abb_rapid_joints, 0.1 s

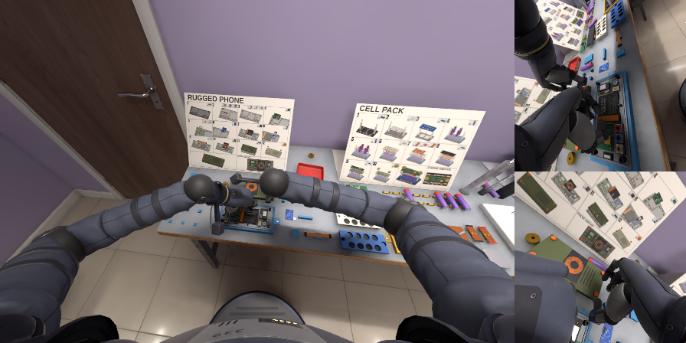R joints 52 24 -75 111 20 -97 82, 495 -41 832, -1 -1 -100, 99 -13 0, 23, tips 17 20 106, 16 74 107, 6 44 74, -10 40 66, -21 39 60. L joints 41 39 -64 119 48 -64 -3, 427 54 814, 11 8 -99, -35 94 3, 4, tips 18 -34 106, 18 -61 108, 6 -44 75, -10 -40 66, -21 -39 59. Torso joints 672. Base. Head 0 50. Camera 128 1 1379, 65 0 -76, 0 -100 0
T_ROB_R: MoveAbsJ [52.4,23.7,-75.3,110.8,20.1,-96.5,81.8], vmax, fine, tool0;
T_ROB_R: g_MoveTo 23.3;
T_ROB_R: Set_thumb [16.5,20.2,106.2];
T_ROB_R: Set_index [16.5,73.5,107.5];
T_ROB_R: Set_middle [6.3,43.6,74.2];
T_ROB_R: Set_ring [-10.0,40.1,66.0];
T_ROB_R: Set_little [-21.5,39.1,59.7];
T_ROB_L: MoveAbsJ [41.0,39.4,-64.3,119.0,48.3,-63.5,-3.3], vmax, fine, tool0;
T_ROB_L: g_MoveTo 3.6;
T_ROB_L: Set_thumb [17.8,-33.5,106.4];
T_ROB_L: Set_index [18.0,-60.8,108.0];
T_ROB_L: Set_middle [6.4,-43.6,74.6];
T_ROB_L: Set_ring [-10.0,-40.3,66.1];
T_ROB_L: Set_little [-21.0,-39.4,59.3];
Set_torso [671.7];
Set_base [0.0,0.0,0.0];
Set_head [0.1,49.7];

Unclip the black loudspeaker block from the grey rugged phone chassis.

T_ROB_R: MoveAbsJ [49.9,23.0,-77.7,116.6,17.3,-101.0,85.7], vmax, fine, tool0;
T_ROB_R: Set_thumb [16.4,20.0,106.3];
T_ROB_R: Set_index [16.3,73.5,107.4];
T_ROB_R: Set_middle [6.3,43.7,73.4];
T_ROB_R: Set_ring [-10.0,40.3,65.8];
T_ROB_R: Set_little [-20.8,39.2,59.1];
T_ROB_L: MoveAbsJ [41.1,39.5,-64.2,118.9,48.5,-63.5,-3.5], vmax, fine, tool0;
T_ROB_L: g_MoveTo 3.7;
T_ROB_L: Set_thumb [17.8,-33.3,106.6];
T_ROB_L: Set_index [17.9,-61.0,108.1];
T_ROB_L: Set_middle [6.4,-43.6,74.7];
T_ROB_L: Set_ring [-10.1,-40.4,65.7];
T_ROB_L: Set_little [-20.7,-39.4,59.3];
Set_torso [670.9];
Set_head [0.1,49.6];
